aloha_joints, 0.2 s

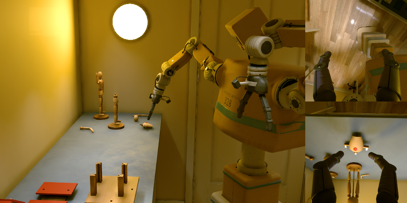R joints 26 116 -75 93 -22 14 24, 197 -718 80, 30 -15 -94, 45 89 0, 63, tips 0 -40 146, 0 40 146. L joints 164 42 -111 134 -74 57 -90, 228 264 336, 0 0 -100, 0 -100 0, 126, tips 0 75 146, 0 -74 147. Torso joints 463. Base. Camera 937 1133 660, -37 -90 -24, -93 38 1
[2.859, 0.737, -1.941, 2.347, -1.295, 1.002, -1.564, 1.00, 0.000, 0.075, 0.146, 0.000, -0.074, 0.147, 0.455, 2.027, -1.304, 1.626, -0.382, 0.250, 0.412, 0.50, 0.000, -0.040, 0.146, 0.000, 0.040, 0.146, 0.463, 0.000, 0.000, 0.000]

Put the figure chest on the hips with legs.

[2.859, 0.737, -1.941, 2.347, -1.295, 1.003, -1.564, 1.00, 0.000, 0.075, 0.146, 0.000, -0.074, 0.147, 0.341, 1.975, -1.142, 1.533, -0.556, 0.334, 0.389, 0.50, 0.000, -0.041, 0.146, 0.000, 0.040, 0.146, 0.463, 0.000, 0.000, 0.000]
